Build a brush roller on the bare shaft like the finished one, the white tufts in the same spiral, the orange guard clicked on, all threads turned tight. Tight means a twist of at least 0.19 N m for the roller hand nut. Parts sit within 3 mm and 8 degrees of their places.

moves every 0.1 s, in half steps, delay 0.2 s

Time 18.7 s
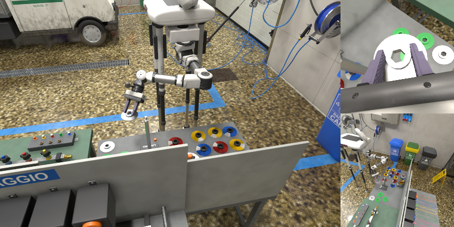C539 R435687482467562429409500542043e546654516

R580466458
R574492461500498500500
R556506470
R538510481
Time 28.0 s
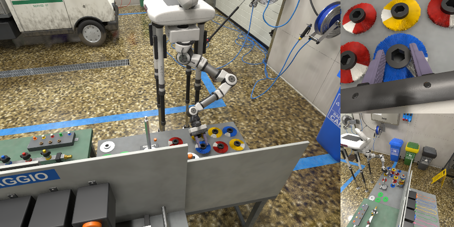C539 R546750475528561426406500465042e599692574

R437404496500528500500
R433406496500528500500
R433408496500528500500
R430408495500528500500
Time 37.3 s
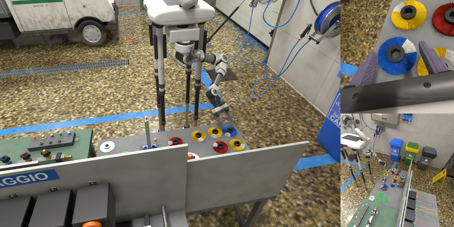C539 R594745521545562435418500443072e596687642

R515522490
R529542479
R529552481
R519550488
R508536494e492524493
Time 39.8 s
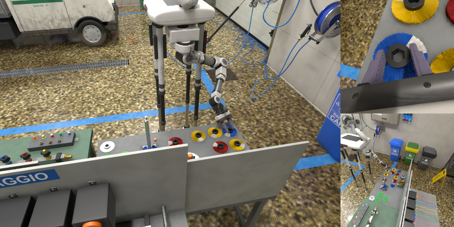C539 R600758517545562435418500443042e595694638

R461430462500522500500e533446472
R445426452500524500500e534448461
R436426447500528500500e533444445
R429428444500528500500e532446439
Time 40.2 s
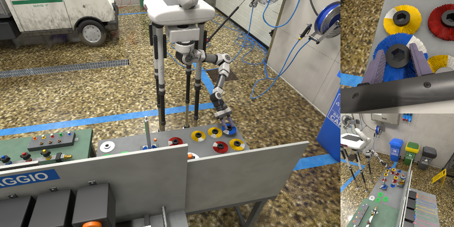C539 R595747512536562430411500454042e601683635

R426432446500526500500
R422434447500524500500
R420436448499526498500
R418436452500526500500
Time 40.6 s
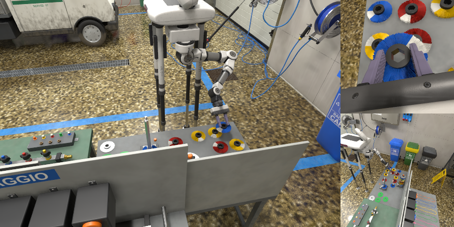C539 R580731500521562424404500473042e608672622

R417438454500524500500e508458427
R414438458500524500500e504460428
R412438459498524501500
R411440462498524501500
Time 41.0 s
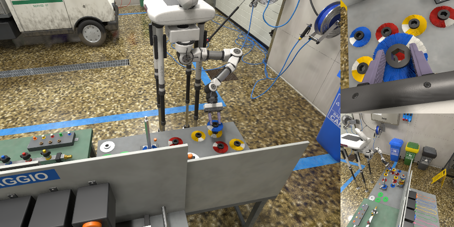C539 R562717489507562422400500491042e611661606

R411438464500524500500
R408440468500524500500
R407442471500524500500
R406444473500524500500
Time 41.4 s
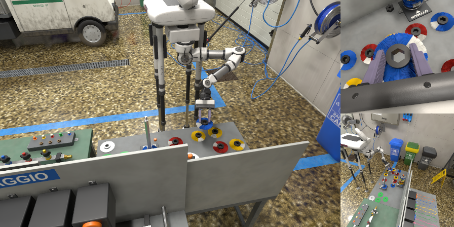C539 R543704481493562422400500509042e610650590

R403444477500526500500
R402444480498524501500
R402446482498524501500
R399448486500524500500
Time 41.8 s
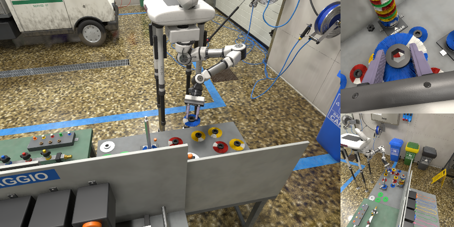C539 R522692475479562424404500527042e605639574

R398450488500524500500
R397454491500524500500
R395456492498524501500e453482438
R392462494498524501500e456514430
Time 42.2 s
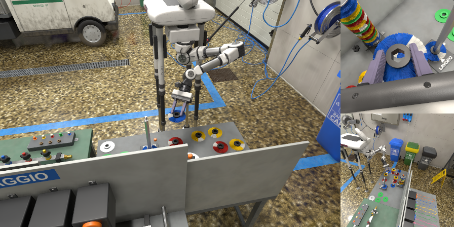C539 R503682472468562428409500541042e597629561

R392470494500522500500e453520428
R398484493501520502500e447510435
R409494492500518500500
R434504493500512500500
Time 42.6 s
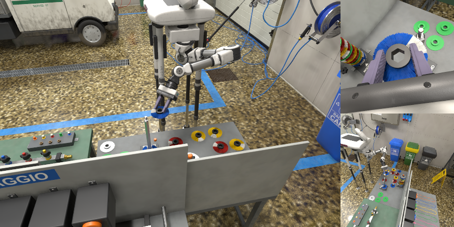C539 R477672470454562436419500558042e586629546

R458508492500508500500
R479508495
hold
hold
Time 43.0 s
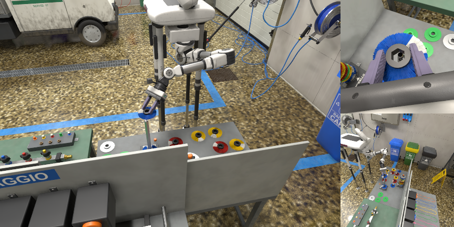C539 R462672469448562441425500566042e577630536

hold
R499502494
R496508488498498501500
R497520490
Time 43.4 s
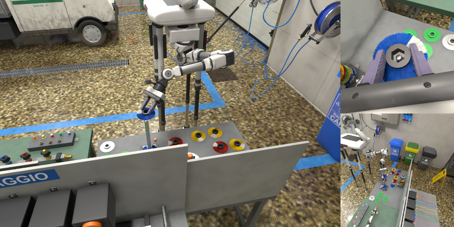C539 R461673468448562441425500566042e576630536

R499532498
R500534500
R500532500
R500528500
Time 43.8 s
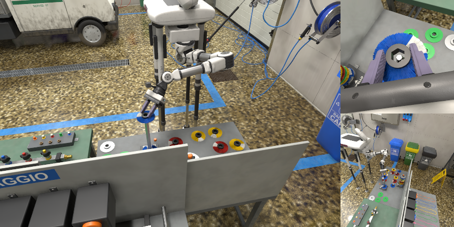C539 R461678467448561440425500566042e576633534

R501528502
R501540502
R500558500
R500582500502500499500
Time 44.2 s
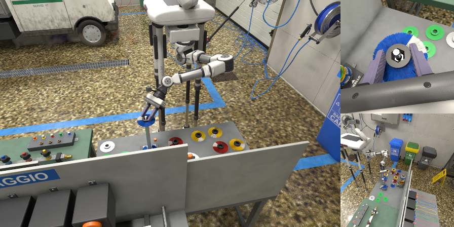C539 R461684467448561440425500566042e576638533

R500596500
R500604500
R501606502
R503606501
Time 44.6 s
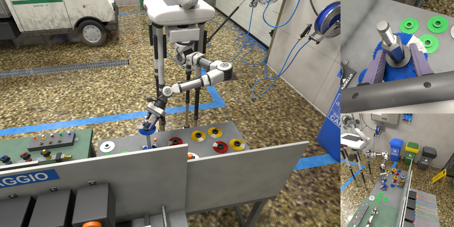C539 R461703467448562441425500566042e576650531

R500604500
R500604500
R501602502
R501586502
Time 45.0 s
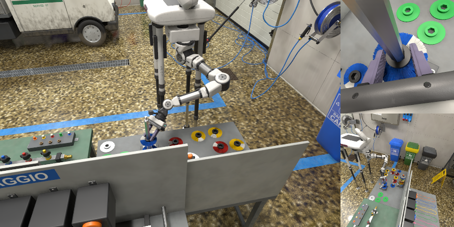C539 R461726467448562441425500566042e575667531

R500564500
R502540499
R500522500500500500530
R500506500
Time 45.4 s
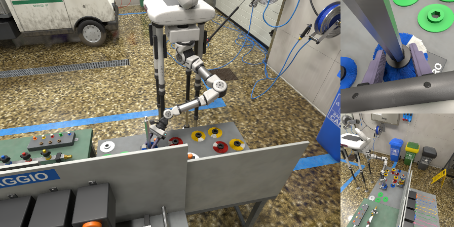C539 R461742467448562441425500566042e573681533

R500498500
hold
R500498500
hold
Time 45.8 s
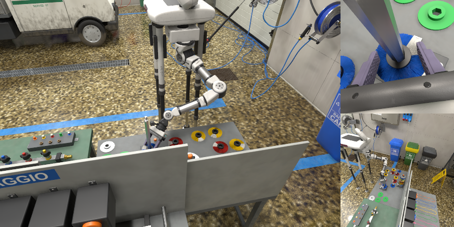C539 R461744467448562441425500566072e573683533

hold
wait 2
R513494512500492500500
R527488522500484500500
R540484527500476500500e528534538
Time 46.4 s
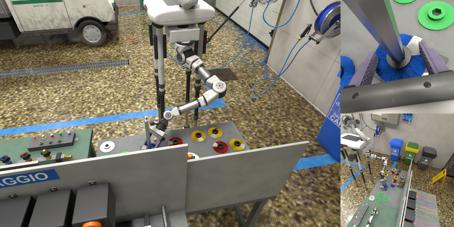C539 R461744467449562440424500565072e573682533

R550486529500472500500
R559490529500466500500
R567494527500464500500
R571498525500462500500
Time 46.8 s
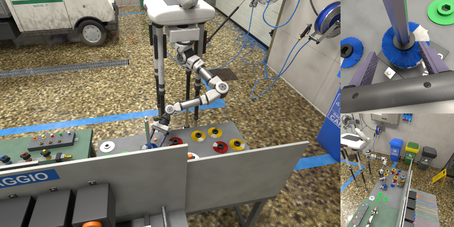C539 R471741473461562432413500550072e578688540

R572500522500462500500
R572504524500464500500
R574506528500464500500e516532546
R577506529500462500500e514532546
